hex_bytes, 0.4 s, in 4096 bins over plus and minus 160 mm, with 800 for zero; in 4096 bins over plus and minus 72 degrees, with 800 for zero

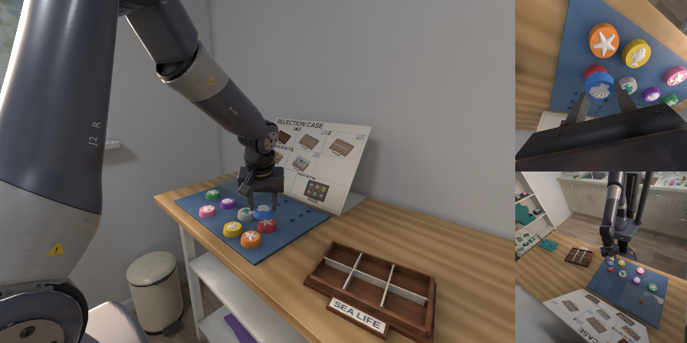R 6 302 575, 3 94 34, -99 0 10, 49. Base. Camera 388, -1 33 94, 100 3 0

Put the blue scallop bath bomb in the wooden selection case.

A9237771B7B97FD7409AF800800800
